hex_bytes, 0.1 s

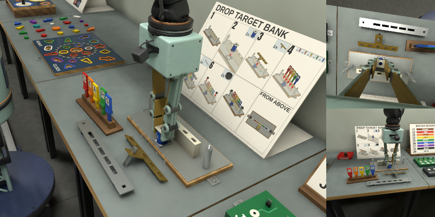R 26 445 612, 0 100 -1, -52 0 85, 28. Base. Camera 506, 3 54 84, 100 -6 0

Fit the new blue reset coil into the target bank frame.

800800800800800800BF7800800800
